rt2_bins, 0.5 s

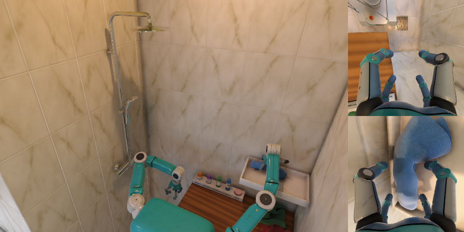R 625 -384 381, 44 0 -90, -68 65 -33, 98, tips 0 -55 123, 56 0 123, 0 56 123, -55 0 123. L 338 170 120, 1 21 -98, -70 70 14, 72, tips 0 43 123, 43 0 123, 0 -43 123, -42 0 123. Base. Camera -615 -357 1357, 77 42 -49, 47 -88 0

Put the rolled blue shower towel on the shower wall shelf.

0 119 119 154 130 125 123 57 128 128 128 128 128 128 128 128 128 128 128 128 128 128 128 128 128 128 109 128 128 128 128 128 128 128 128 128 128 128 128 128 128 128
